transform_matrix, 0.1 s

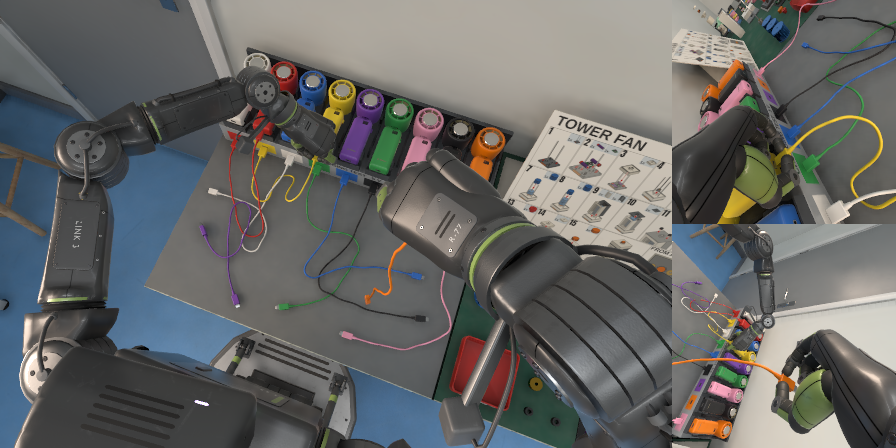R 342 -171 546, 52 -10 -85, 21 98 1, 1, tips 18 36 107, 18 58 108, 7 45 63, -10 43 56, -22 42 51. L 566 53 91, 11 -3 -99, 9 100 -2, 0, tips 22 -37 106, 18 -58 107, 7 -45 63, -10 -43 56, -22 -42 51. Base. Camera 167 -133 951, 30 10 -95, 35 -94 1
right matrix: -0.826 0.213 0.523 0.342 0.188 0.977 -0.101 -0.171 -0.532 0.015 -0.847 0.546; gripper: 0.001; thumb: 0.018 0.036 0.107; index: 0.018 0.058 0.108; middle: 0.007 0.045 0.063; ring: -0.010 0.043 0.056; little: -0.022 0.042 0.051
left matrix: -0.989 0.095 0.112 0.566 0.092 0.995 -0.027 0.053 -0.114 -0.017 -0.993 0.091; gripper: 0.000; thumb: 0.022 -0.037 0.106; index: 0.018 -0.058 0.107; middle: 0.007 -0.045 0.063; ring: -0.010 -0.043 0.056; little: -0.022 -0.042 0.051
base: 0.000 0.000 0.000

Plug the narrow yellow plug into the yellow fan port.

right matrix: -0.827 0.213 0.521 0.343 0.187 0.977 -0.102 -0.171 -0.531 0.013 -0.847 0.545; thumb: 0.019 0.047 0.101; index: 0.020 0.047 0.101; middle: 0.007 0.044 0.063; little: -0.021 0.041 0.052
left matrix: -0.988 0.107 0.111 0.574 0.105 0.994 -0.028 0.056 -0.113 -0.016 -0.993 0.091; thumb: 0.021 -0.058 0.092; index: 0.024 -0.035 0.089; little: -0.021 -0.041 0.052
